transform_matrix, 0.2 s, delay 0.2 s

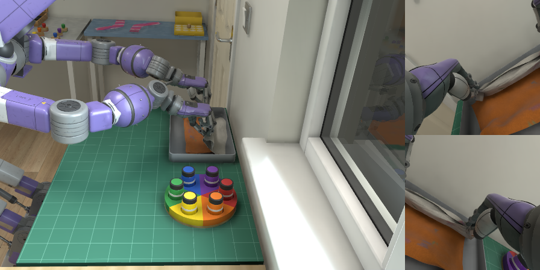R 774 -82 77, 42 -1 -91, 91 -1 42, 0, tips 16 31 123, 23 44 124, 7 44 124, -10 43 56. L 776 118 78, 42 0 -91, -91 0 -42, 0, tips 16 -40 123, 25 -49 125, 6 -43 123, -11 -43 56. Base. Camera 652 -1220 722, 8 86 -50, 100 -6 5
right matrix: 0.009 0.908 0.418 0.774 1.000 -0.007 -0.006 -0.082 -0.003 0.418 -0.908 0.077; gripper: 0.000; thumb: 0.016 0.031 0.123; index: 0.023 0.044 0.124; middle: 0.007 0.044 0.124; ring: -0.010 0.043 0.056
left matrix: -0.004 -0.909 0.417 0.776 -1.000 0.004 -0.002 0.118 0.000 -0.417 -0.909 0.078; gripper: 0.000; thumb: 0.016 -0.040 0.123; index: 0.025 -0.049 0.125; middle: 0.006 -0.043 0.123; ring: -0.011 -0.043 0.056
base: 0.000 0.000 0.000

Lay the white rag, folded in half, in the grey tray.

right matrix: 0.009 0.916 0.401 0.727 1.000 -0.009 -0.002 -0.082 0.001 0.401 -0.916 0.043; thumb: 0.017 0.046 0.119; index: 0.021 0.039 0.121; middle: 0.005 0.039 0.121; ring: -0.010 0.042 0.056
left matrix: -0.005 -0.918 0.397 0.729 -1.000 0.003 -0.006 0.117 0.004 -0.397 -0.918 0.044; thumb: 0.017 -0.054 0.118; index: 0.021 -0.039 0.121; middle: 0.006 -0.039 0.121
